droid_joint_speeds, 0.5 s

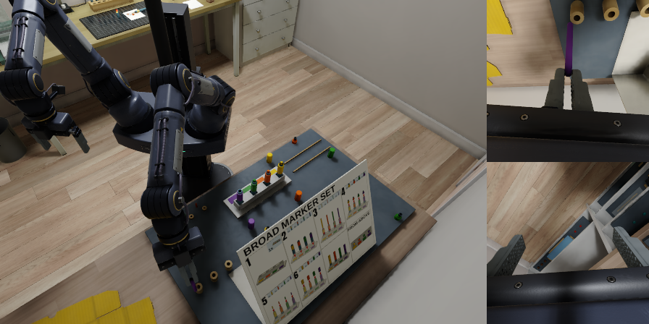R joints -29 7 -15 101 -18 78 18, 390 -201 1077, 0 0 -100, 0 100 0, 110. L joints -29 56 -48 60 3 48 31, 704 229 995, 43 26 -87, -51 86 0, 8. Torso joints 495. Base. Camera 905 366 1726, -62 -4 -78, -9 100 2

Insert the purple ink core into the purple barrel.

[0.00, 0.00, 0.00, -0.01, 0.00, 0.01, 0.00, 0.00, -0.56, -0.36, -0.49, 0.68, -0.14, 0.04, 0.43, 0.94, -0.003, 0.000, 0.000, 0.000]
